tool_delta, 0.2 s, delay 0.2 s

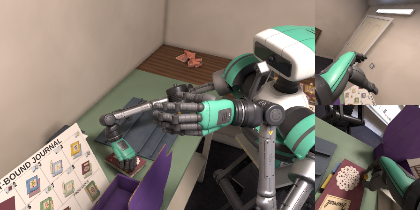R -69 936 912, 0 100 -2, 74 -1 -67, 15, tips 14 26 124, 15 68 126, 6 44 74, -10 41 66, -21 39 60. L 51 369 564, -89 11 44, 45 22 86, 96, tips 15 12 123, 21 -106 124, 4 -106 125, -13 -107 122, -28 -104 102. Base. Camera 979, 3 56 83, 100 -6 0

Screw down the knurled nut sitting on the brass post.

R500498501500500500487t501509500i501490500m500500500r500500500l501500500 L500500500
